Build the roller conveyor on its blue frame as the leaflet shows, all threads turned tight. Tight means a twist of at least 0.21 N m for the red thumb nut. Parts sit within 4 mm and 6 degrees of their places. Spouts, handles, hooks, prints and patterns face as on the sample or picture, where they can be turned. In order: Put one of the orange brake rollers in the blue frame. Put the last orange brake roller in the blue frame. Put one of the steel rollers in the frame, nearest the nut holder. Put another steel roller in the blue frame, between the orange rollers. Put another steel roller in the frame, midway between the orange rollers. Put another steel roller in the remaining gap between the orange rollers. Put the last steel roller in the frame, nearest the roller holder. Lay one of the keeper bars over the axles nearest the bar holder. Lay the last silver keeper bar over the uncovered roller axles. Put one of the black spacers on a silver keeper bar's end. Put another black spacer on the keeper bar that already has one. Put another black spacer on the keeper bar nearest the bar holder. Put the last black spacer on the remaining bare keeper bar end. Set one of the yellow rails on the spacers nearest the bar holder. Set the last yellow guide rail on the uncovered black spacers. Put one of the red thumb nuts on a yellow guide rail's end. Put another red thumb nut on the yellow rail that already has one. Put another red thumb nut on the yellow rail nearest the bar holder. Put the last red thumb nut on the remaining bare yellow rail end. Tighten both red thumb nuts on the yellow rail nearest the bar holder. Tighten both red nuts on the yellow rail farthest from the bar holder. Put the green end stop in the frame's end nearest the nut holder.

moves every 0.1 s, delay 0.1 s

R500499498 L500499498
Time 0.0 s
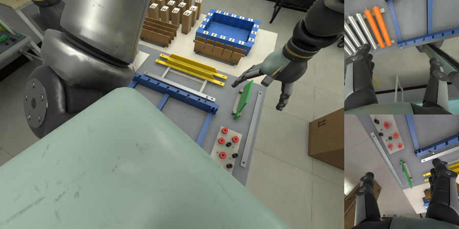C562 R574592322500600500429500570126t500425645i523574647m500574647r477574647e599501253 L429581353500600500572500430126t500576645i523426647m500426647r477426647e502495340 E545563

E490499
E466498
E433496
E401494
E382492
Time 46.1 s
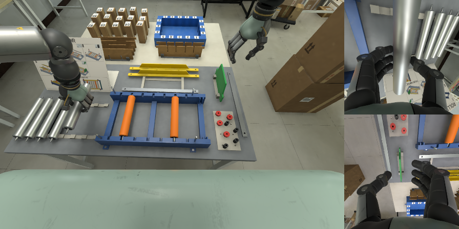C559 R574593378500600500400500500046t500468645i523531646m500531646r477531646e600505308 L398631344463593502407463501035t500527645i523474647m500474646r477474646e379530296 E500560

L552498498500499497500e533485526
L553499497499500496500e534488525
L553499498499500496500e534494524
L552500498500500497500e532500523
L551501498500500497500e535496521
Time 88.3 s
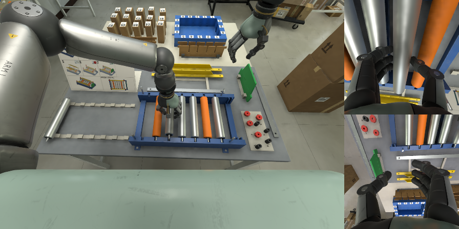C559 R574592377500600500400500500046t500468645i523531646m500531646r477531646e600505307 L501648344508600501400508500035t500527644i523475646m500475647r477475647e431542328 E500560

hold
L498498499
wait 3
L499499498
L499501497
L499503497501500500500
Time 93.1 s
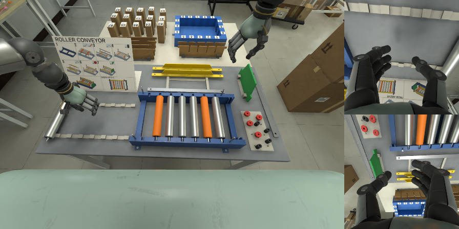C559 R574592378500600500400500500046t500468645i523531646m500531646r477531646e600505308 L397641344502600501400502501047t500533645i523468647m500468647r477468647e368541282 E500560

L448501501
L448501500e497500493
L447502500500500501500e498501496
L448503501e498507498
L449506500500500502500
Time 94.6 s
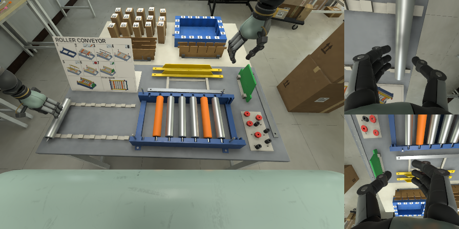C559 R574593378500600500400500500046t500468645i523531646m500531646r477531646e600505308 L347651344499600501400499501047t500533645i523468647m500468647r477468647e365548278 E500560

L502498499
L503498499
hold
hold
hold
L501503499
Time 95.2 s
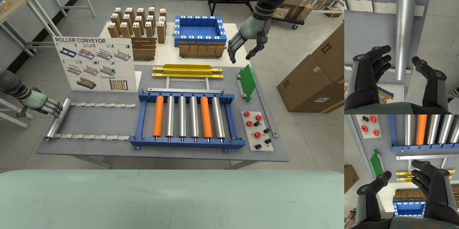C559 R574593378500600500400500500046t500468645i523531646m500531646r477531646e600505308 L347651344499600501400499501047t500533645i523468647m500468647r477468647e365548278 E500560

L501508499e500507504
L500513499e502512505
L499516498e503513506
L500516499501499500500
L501516498
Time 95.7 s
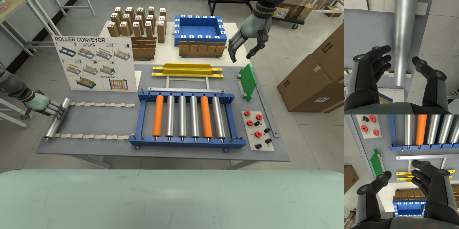C559 R574592378500600500400500500046t500468645i523531646m500531646r477531646e600506307 L347657344499600501400499501047t500533645i523468647m500468647r477468647e366552279 E500560

L501513498
L501508499t500499500i500502500m500502500r500502500
L501504499t500495500i500505500m500505500r500505500
Lr500505500
Lt500495500i500505500m500505500r500506500
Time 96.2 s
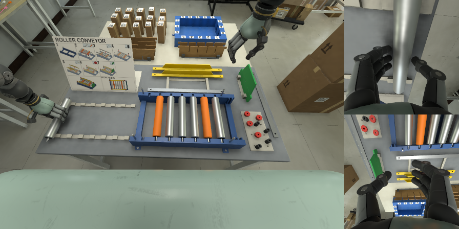C559 R574593378500600500400500500046t500468645i523531646m500531646r477531646e600505308 L346663344499600502400499500042t500531645i523471647m500471647r477471647e366554280 E500560

Lt500495500i500505500m500505500r500506500
Lt500497500i500501500m500502500r500502500
Lt500489497i500505499m500505499r500505498
Lt500481493i500508497m500509497r500509497
L501494499t500483494
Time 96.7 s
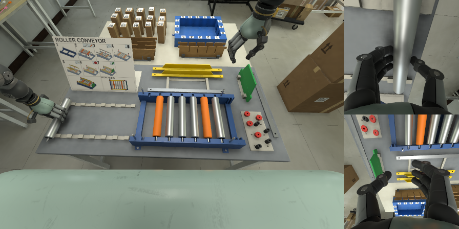C559 R574593378500600500400500500046t500468645i523531646m500531646r477531646e600505308 L346663344499600502400499500035t500527645i523474647m500474647r477474647e366554280 E500560

L502487499t500483495i500509498m500510498r500510498
L506477500t500484496
L514471499
L528473499t500485495i500508498m500509497
L542479499500500499500t500485495r500508497
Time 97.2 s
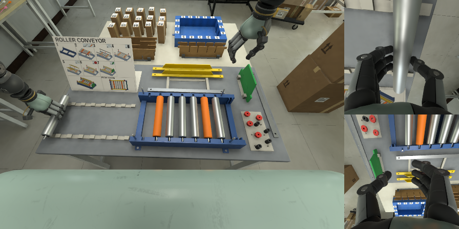C559 R574593378500600500400500500046t500468645i523531646m500531646r477531646e601505307 L351654344499600502400499500034t500527645i523475646m500475647r477475647e365552277 E500560

L550484499499501497500t500486496i500507499m500508498r500508498
L552487498499500496500t500487496m500507498r500507498
Re497501502 L553488498500500496500e502495505
L554488498500500496500i500507498e503494507
L553487498500500495500e505496509
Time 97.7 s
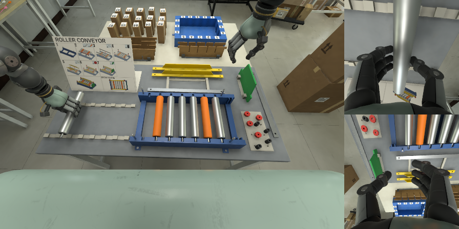C559 R574593378500600500400500500046t500468645i523531646m500531646r477531646e600505307 L378647344505600502400505500035t500527645i523474647m500474647r477474647e364549275 E500560

L553488498500500495500
L553488499500500495500
L553488499499500495500
L552488498499500496500
L553488498500500496500
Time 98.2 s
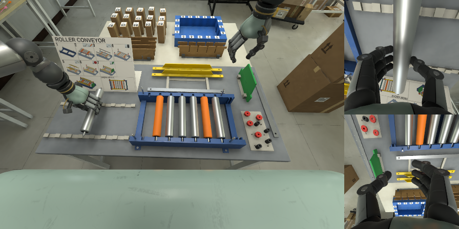C559 R574592378500600500400500500046t500468645i523531646m500531646r477531646e600505307 L408641345513599501401513500035t500527645i523475647m500474647r477474647e366547280 E500560

L553488498500500495500e512495520
L552488499500500495500e514494522
L553488499500500495500e515495523
L553489498500500495500
L553488499500501496500
